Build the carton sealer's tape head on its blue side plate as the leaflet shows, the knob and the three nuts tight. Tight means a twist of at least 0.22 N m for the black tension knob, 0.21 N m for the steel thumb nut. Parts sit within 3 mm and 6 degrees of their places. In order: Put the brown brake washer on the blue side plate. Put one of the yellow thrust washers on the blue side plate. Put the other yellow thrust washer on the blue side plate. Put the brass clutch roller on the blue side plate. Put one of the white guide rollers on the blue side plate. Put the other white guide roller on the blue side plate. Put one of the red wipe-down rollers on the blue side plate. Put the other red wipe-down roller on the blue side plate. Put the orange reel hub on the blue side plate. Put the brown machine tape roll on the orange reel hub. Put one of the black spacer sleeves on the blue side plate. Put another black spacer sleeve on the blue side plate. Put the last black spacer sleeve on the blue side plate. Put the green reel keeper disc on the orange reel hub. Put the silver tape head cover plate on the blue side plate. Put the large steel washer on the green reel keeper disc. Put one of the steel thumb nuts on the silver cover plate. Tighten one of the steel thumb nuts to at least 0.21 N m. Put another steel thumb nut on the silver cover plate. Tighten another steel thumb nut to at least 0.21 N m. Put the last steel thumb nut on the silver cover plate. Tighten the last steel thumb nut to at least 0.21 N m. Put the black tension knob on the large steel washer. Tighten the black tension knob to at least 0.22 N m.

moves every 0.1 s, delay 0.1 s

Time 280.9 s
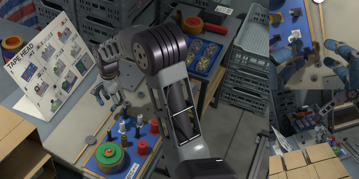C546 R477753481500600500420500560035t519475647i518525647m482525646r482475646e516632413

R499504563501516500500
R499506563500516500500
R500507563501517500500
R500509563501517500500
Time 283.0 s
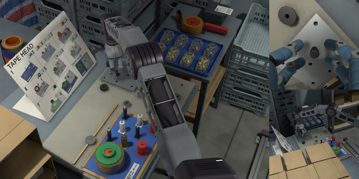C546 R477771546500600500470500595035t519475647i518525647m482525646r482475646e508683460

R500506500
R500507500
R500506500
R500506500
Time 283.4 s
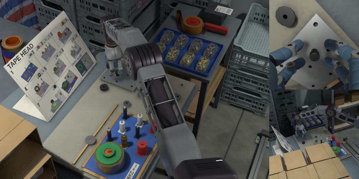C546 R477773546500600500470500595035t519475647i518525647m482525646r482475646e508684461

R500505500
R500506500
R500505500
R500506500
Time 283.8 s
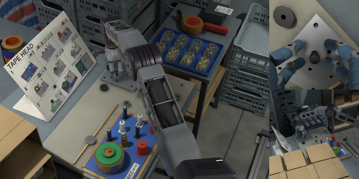C546 R477776546500600500470500595035t519475647i518525647m482525646r482475646e508685461

R500505500
R500506500
R500506500
R500506500
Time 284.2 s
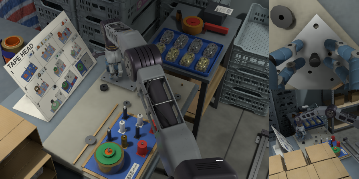C546 R477778546500600500470500595035t519475647i518525647m482525646r482475646e507686461

R500505500
R500506500
R500506500
R500506500
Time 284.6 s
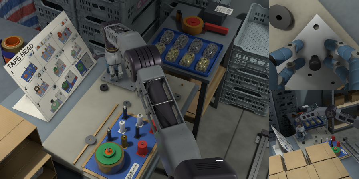C546 R477780546500600500470500595035t519475647i518525647m482525646r482475646e507687462

R500500500r500499500
hold
Rt499500500
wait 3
Rt500503500i500497500m500498500r500502500
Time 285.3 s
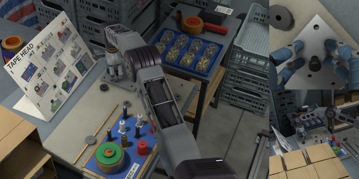C546 R477780546500600500470500595035t518475647i518525647m482525646r482474646e507688462

Rt500505500i500495500m500496500r500504500
Ri500495500m500496500
Rt500505500i500495500m500496500r500504500
Rt500505500i500495500m500496500r500504500
Rt501505500i500495500m500496500r500504500
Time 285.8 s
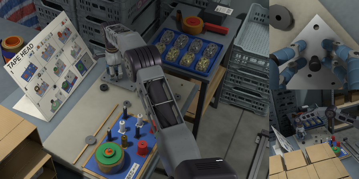C546 R477780546500600500470500595023t518481647i518520647m482521646r482479646e507688462

Rt501505500i500495500m500496500r500504500
Rt500505500i500495500m500496500r500504500
Rt500505500i500495500m500496500r500504500
Rt500505500i500495500m500501500r500504500
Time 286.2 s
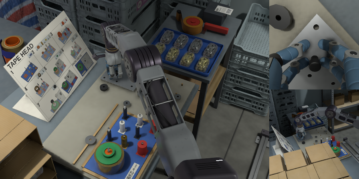C546 R477780546500600500470500595011t519487647i518514647m482517647r482483646e507688462

Rt500505500i500495500m500501500r500504500
Rt500505500i500495500r500499500
Rt500505500i500494500r500499500
Rt500501499i500498499m500497499r500502499
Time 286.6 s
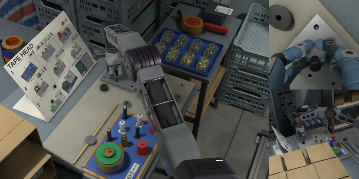C546 R477780546500600500470500595001t519492647i518509647m482518647r482485647e507688462

Rt500509495i500485493m500484494r500517494
Rt500518489i500474483m500471486r500529485
Rt500522486i500468478m500466481r500534480
Rt500521487i500470479r500532481
Ri500470480m500468482
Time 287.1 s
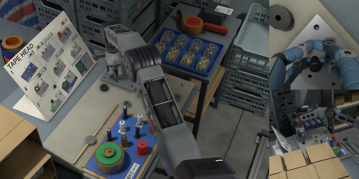C546 R477781546500600500470500595000t519495645i518505645m482514645r482488645e507688462

hold
Rt500519488i500472481m500469483r500531482
Rt500513492i500480488m500478489r500522489
Rt500505497i500490495m500487495r500513495
Rt500498500i500500499m500497499r500503499
Rt500498500i500502500m500498499
Rm500497499r500503499
Rt500501499i500499499m500495498r500505498
Rt500510495i500485492m500481492r500518492
Rt500518489i500474483m500470484r500530483
Rt500519488i500473482m500468482r500532481
Rt500511493i500483490m500477489r500523488
Rt500504498i500493497m500487495r500513495
Rt500497501i500503501m500497499r500503499
Rt500496501i500504502m500497499r500502499
Rr500503499
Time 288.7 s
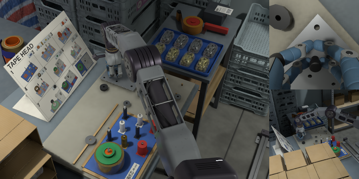C546 R477781546500600500470500595000t519493644i518506644m482515646r482488646e507688462

Rt500505498i500493497m500488496r500511496
Rt500516492i500479488m500475488r500524488
Rt500522488i500471481m500467481r500533481
Rt500515492i500478487m500472486r500527485
Rt500508496i500487494m500482492r500518492
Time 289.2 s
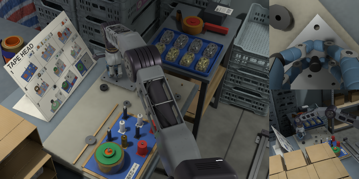C546 R477781546500600500470500595000t519495643i518505643m482515646r482488646e507688462

Rt500501500i500497499m500492497r500508497
Rt500496501i500503501m500497499r500502499
Ri500503501m500497499
Rr500503499
Rt500506498i500492497m500488496r500512496
Rt500515493i500479489m500476489r500524488
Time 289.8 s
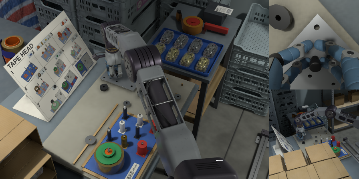C546 R477781546500600500470500595001t519491644i518508645m482516646r482487646e507688462

Rt500521488i500471481m500467481r500533480
Rt500515492i500478487m500472486r500527485
Rt500508496i500488494m500482492r500518492
Rt500501500i500498499m500492497r500508497
Rt500497501i500504501m500498499r500502499
Rt500497501i500503501m500497499
Rr500503499
Rt500505498i500492497m500488496r500512496
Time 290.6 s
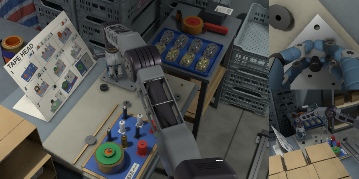C546 R477781546500600500470500595001t519491645i518508645m482516646r482487646e507688462

Rt500515492i500479488m500476488r500524488
Rt500521488i500471481m500467481r500533481
Rt500515492i500479488m500473486r500526486
Rt500508496i500489494m500482492r500517492
Rt500501500i500498500m500492497r500507497
R500498500t500497501i500503502m500497499r500502499
R500496500t500497501i500503502
R500490500i500502501
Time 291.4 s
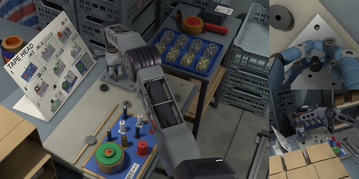C546 R477781546500600500470500595000t519493644i518506644m482516646r482488646e507688462

R500480499t500506497i500491496m500487495r500513495
R501470492t500516492i500478488m500474488r500526487
R503463478t500521488i500471481m500467481r500533480
R505462463t500520489
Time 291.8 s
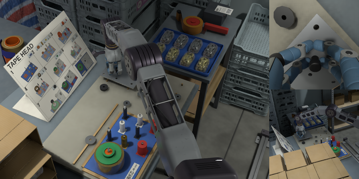C546 R477774545500600500470500595000t519494644i518505644m482515646r482488646e508683460

R506466451
R506474443t500520489
R507481439i500472482
R508485438499500499500
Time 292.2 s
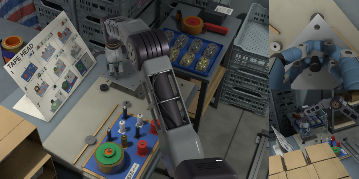C546 R479761527499600501470499595000t519495643i518505644m482514646r482488646e511659446

R508488438t500520489
R507491437
R507493437i500471482
R508495437t500520489
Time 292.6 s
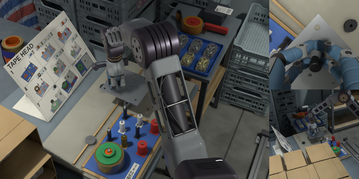C546 R482756501500600500470499595000t519495644i518505644m482514646r482488646e515641428

R508497437
R508499440
R506501446
R505503455
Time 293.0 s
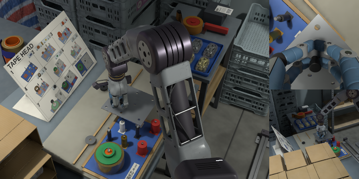C546 R485755475500600501470499595000t519496644i518505644m482514646r482488646e519630411

R504505466
R503505477
R502505487
R501503493
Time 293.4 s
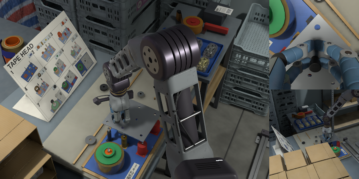C546 R487757460500600500470500595000t519496644i518505644m482514646r482488646e521627403

hold
hold
hold
R501500500
R501502500500499499500
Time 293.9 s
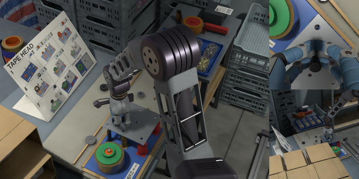C546 R487758458500600500470500595000t519496644i518505644m482514646r482488646e521626402

R502504500500498499500
R501505500
R501505500
R500505500
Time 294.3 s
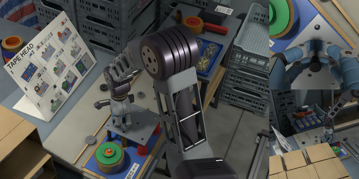C546 R488760458500600500468500595000t519496644i518505644m482514646r482488646e521627404

R500505500
R500505500
R500505500
R500504500
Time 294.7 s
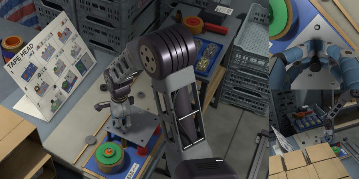C546 R488763458500600500468500595000t519496644i518505644m482514646r482488646e519628405

R500504500
R500505500
R500505500
R500505500
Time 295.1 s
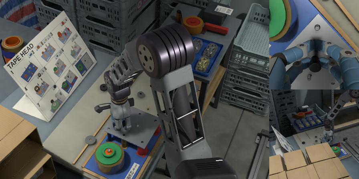C546 R488765458500600500468501595000t519496644i518505644m482514646r482488646e518629407

R500504500
R500503500i500470481r500531481
R500500500
Rr500531482
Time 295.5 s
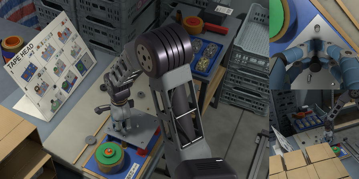C546 R488766458501600500468500595000t519496644i518505645m482514645r482489645e518629408

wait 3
Ri500471481
Rt500517490i500475484m500472485r500528484
Rt500510494i500484491m500480491r500519491
Rt500503498i500493497m500490497r500510496
Rt500497500i500501500m500498499r500502499
Rt500496501i500503501m500498500r500502500
Rt500491501i500509501m500502500r500498500
Rt500485501i500516502m500506501r500492501
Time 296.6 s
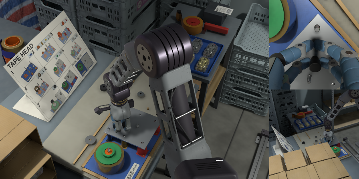C546 R488766458501600500468500595000t519492645i518507645m482515646r482487646e518629408

R500500500t500484501i500517502m500507501r500490501
Rt500487501i500513501m500507501r500490501
Rt500495500i500506500m500506500r500492500
Rm500505500r500494500
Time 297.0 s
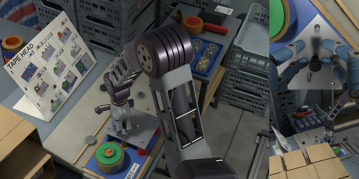C546 R488766458501600500468500595031t519476646i518523647m482521646r482480646e518629408

R500500500t500499500i500499500m500502500r500498500
Rt500504499i500491498m500491498r500509498
Rt500511497i500482494m500481494r500519494
R500499500t500518494i500474489m500473489r500528489
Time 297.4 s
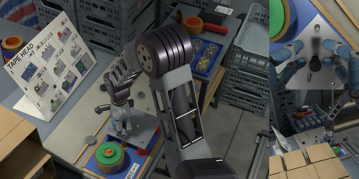C546 R488766458501600500468500595029t519476646i518521646m482520646r482479645e518629408

Rt500499502i500506502m500506502r500494503
R500496500t500492504i500514505m500510503r500490504
R500492500m500512503r500488503
R500486500t500496501r500493501
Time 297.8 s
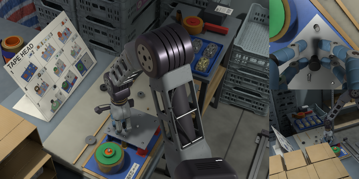C546 R488765458501600500468501595024t519479647i518518646m482521646r482479647e518629407

R500482500m500501500r500499499
R500482499m500498500
R500490500
Rr500501500
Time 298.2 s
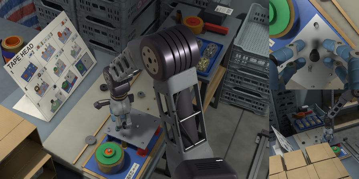C546 R488758458501600500468500595030t519477647i518523647m482524647r482476646e521627403

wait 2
Rt500498501i500502501m500502501r500498501
Rt500487503i500513503m500513503r500487503
Rt500471504i500531504m500531504r500469504
Rt500457501i500542501m500539501r500457501
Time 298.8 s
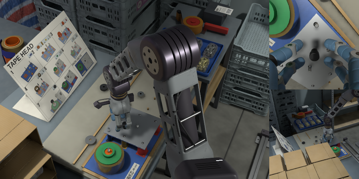C546 R488758458501600500468500595043t519470649i518529649m482530649r482470648e521627403

Rt500462497i500539497m500539497r500463498
Rt500478496m500525495r500476495
Rt500489496
Rt500496498r500495498
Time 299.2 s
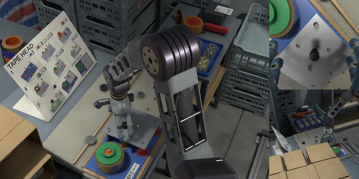C546 R488758458501600500468500595126t519428648i518571648m482571648r482429648e521627403

Ri500502499
hold
Rt500507500i500498499m500497500r500504500
R498500500500500501500t500511500i500494500m500493500r500508500
